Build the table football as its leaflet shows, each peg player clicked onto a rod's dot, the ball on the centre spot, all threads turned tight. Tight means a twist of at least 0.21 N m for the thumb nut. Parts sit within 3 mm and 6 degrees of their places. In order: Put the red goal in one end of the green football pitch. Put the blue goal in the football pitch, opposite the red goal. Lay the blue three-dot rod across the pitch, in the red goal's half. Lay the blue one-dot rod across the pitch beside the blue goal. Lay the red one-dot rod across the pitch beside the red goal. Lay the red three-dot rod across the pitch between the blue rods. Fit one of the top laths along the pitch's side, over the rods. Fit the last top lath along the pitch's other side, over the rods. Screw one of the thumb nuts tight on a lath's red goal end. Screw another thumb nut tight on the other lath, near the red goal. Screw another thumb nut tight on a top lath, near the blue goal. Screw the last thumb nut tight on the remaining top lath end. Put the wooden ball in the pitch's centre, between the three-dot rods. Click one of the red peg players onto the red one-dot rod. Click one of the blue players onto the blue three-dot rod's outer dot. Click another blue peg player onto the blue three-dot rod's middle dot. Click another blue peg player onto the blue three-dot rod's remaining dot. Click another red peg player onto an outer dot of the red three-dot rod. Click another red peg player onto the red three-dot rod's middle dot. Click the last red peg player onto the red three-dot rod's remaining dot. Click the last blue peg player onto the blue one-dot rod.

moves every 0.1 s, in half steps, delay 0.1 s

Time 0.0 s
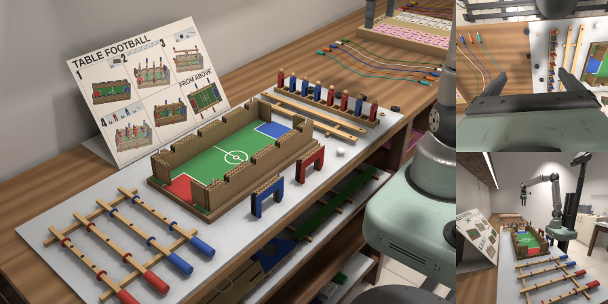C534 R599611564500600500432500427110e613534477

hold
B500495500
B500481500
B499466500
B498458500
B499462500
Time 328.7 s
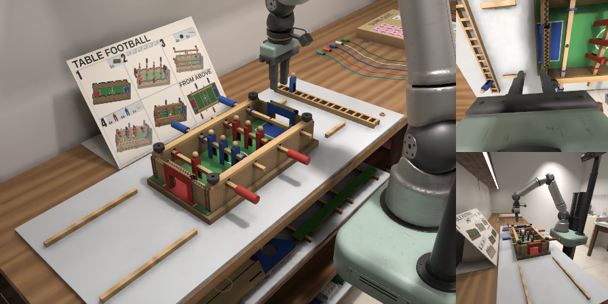C534 R529645542500600499431499428033e583544483

R540514611
R538516610
R537514602
R531512588e510548555
R524510567
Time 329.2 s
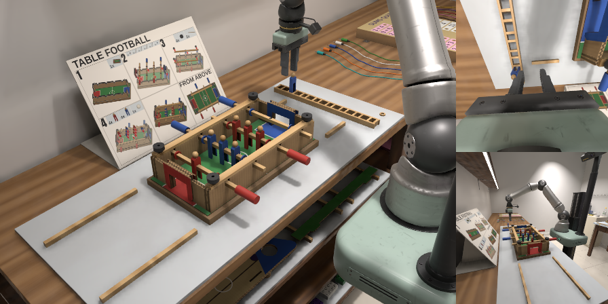C534 R540649572500600499431499428033e584557501

R517508546
R507502521
R501500506
hold
hold
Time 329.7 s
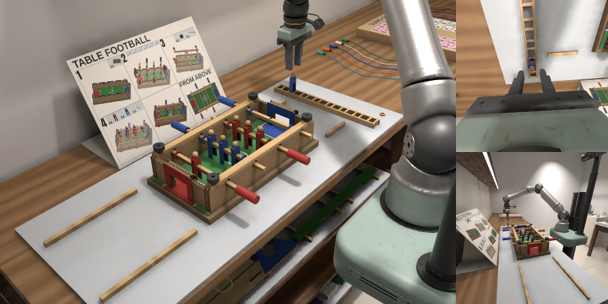C534 R544651583500600500431500428033e585563508

R500500500
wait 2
R500516500500502500500
R502534498
R502546498
R502546500
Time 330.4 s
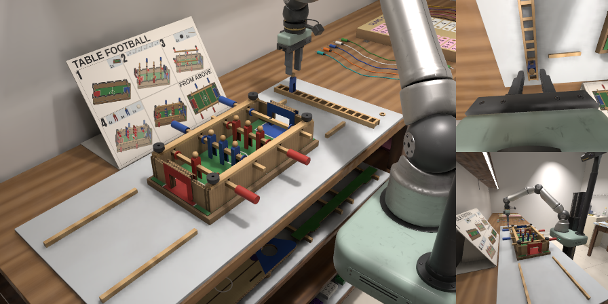C534 R544656583500600500430500429033e585564509

R500540500
R500528500
R500512500
hold
hold
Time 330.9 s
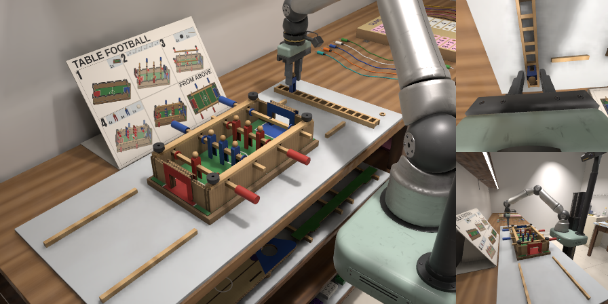C534 R544663583500600500430500429033e584567511

R500500500500500500467
hold
hold
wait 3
R500480500
R500456498
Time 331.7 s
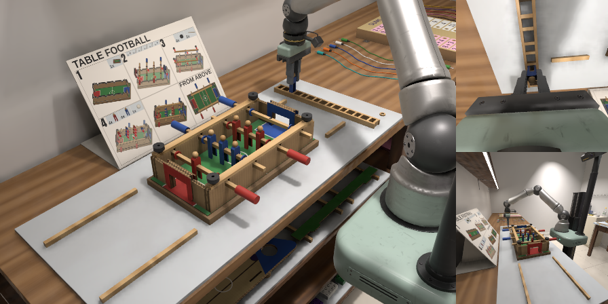C534 R544663583500600500430500429019e584567511

R493432481
R486422460
R474426429
R466444404
R462460390e501442425
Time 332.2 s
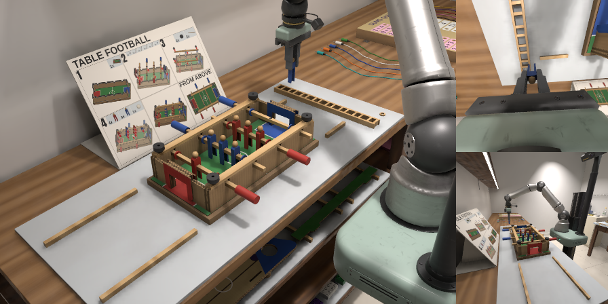C534 R541647574500600500430500429019e585556501

R461470386e500450427
R461476384e495454426
R457478383e493460424
R459480387e495466426
R459482387e496470430
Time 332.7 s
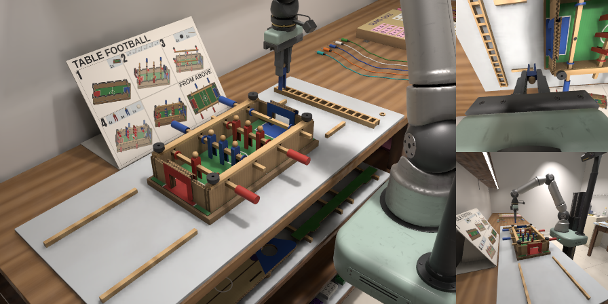C534 R530638543500600500430500429019e584542480

R464494394
R468512408
R477526441
R488530471
R497522490
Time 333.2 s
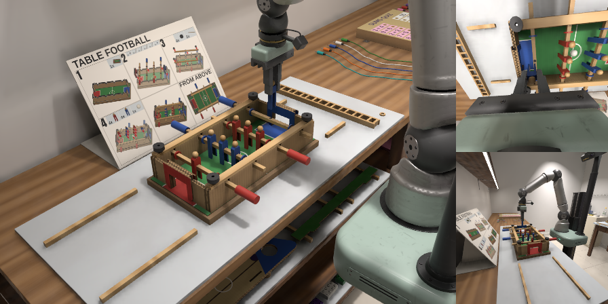C534 R521639517500600500430500429019e582537466

hold
hold
hold
hold
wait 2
R498520502
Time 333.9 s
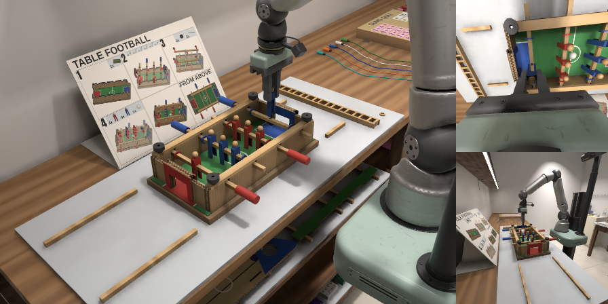C534 R521641516500600500430500429019e582537467

R498540500500498500500
R498552500
R500554498
R500546500
R500532500
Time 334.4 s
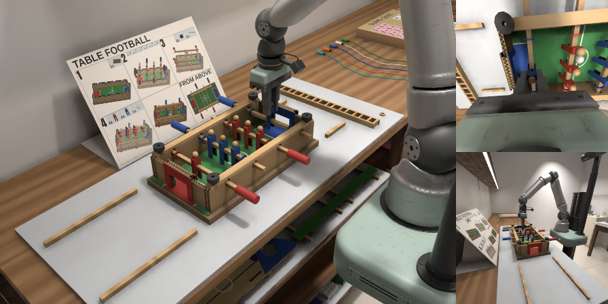C534 R521653516500600499431500428019e579540472

R500524500
R500520500
R500518500
R500516500500500500500
R500504500
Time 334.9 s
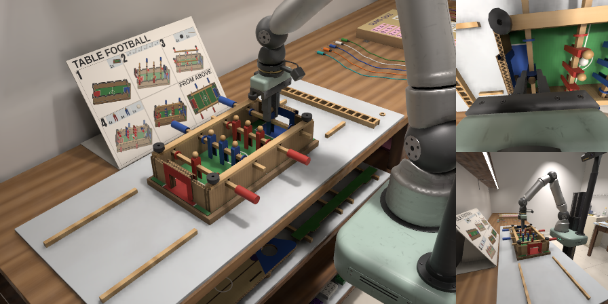C534 R521656516500600500431500428019e578541475

R500494500
R500492500
R500492500
hold
hold
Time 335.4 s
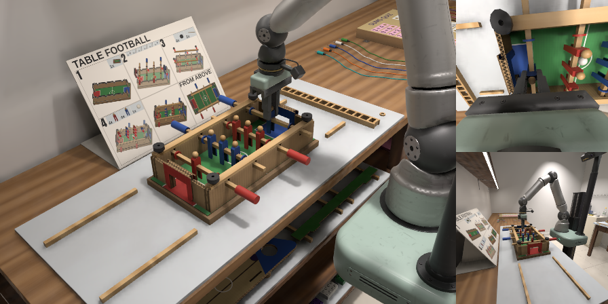C534 R521655516500600500431500428019e578541474

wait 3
R500506500
R500510500
hold
R500500500500500500511
hold
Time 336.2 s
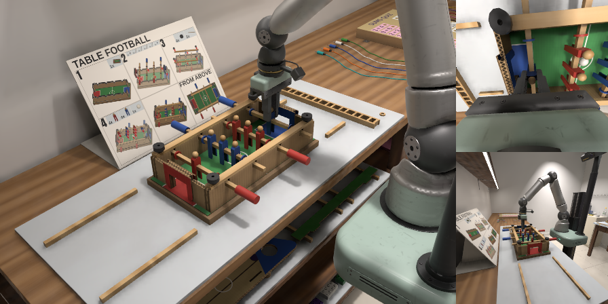C534 R521656516500600500431500428019e578541475

hold
hold
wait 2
R500480500
R498454498500500500503
R497424492
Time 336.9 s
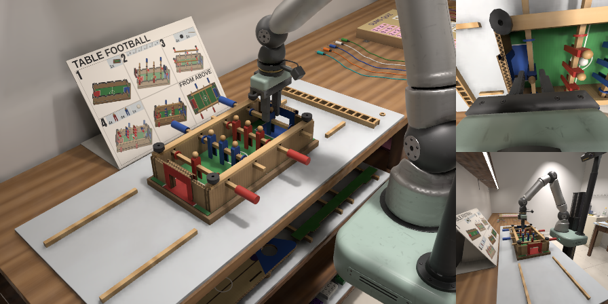C534 R521655516500600500431500428030e579540474

R493404483500500500510
R486394462
R480396442500500500512
R476408433
R476422433498500500505
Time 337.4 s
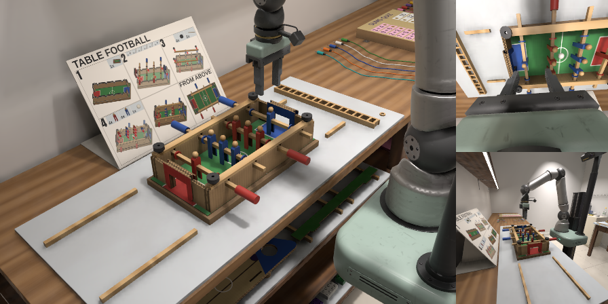C534 R518629508500600501431500428055e583534456

R480444446
R487466464500500498500
R491484481
hold
hold
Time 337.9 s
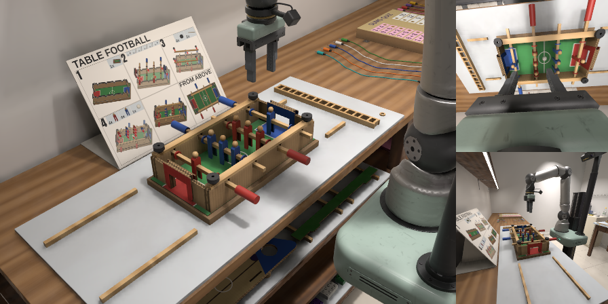C534 R513615496500600500431500428060e585533446

hold
hold
hold
hold
hold
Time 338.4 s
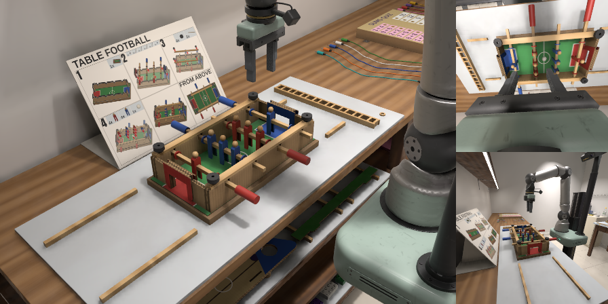C534 R513615496500600500431500428060e585533446

hold
hold
hold
hold
hold
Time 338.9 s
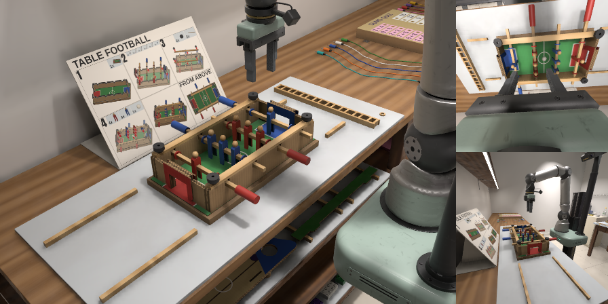C534 R513615496500600500431500428060e585533446

done
